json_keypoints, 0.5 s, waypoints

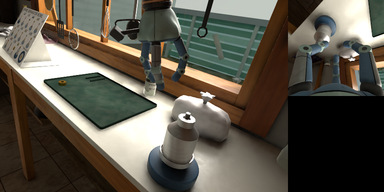R 513 -78 219, 27 -6 -96, 53 84 10, 44, tips 0 -31 147, 26 15 147, -26 16 146. Base. Camera 326 -442 351, 34 84 -41, 94 -30 16
{"arm": {"points": [480.5, -71.1, 334.8, 495.6, -105.2, 216.2, 530.0, -51.1, 222.5], "thumb": [0.0, -30.5, 146.9], "index": [25.7, 15.3, 146.9], "middle": [-25.8, 15.5, 146.3]}, "base": [0.0, 0.0, 0.000]}

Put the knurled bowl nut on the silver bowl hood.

{"arm": {"points": [368.5, 86.7, 302.3, 405.4, 66.6, 185.5, 422.6, 127.0, 198.1], "thumb": [0.0, -30.2, 146.9], "index": [26.1, 14.9, 146.9], "middle": [-26.2, 15.1, 146.2]}, "base": [-0.1, 0.0, 0.000]}
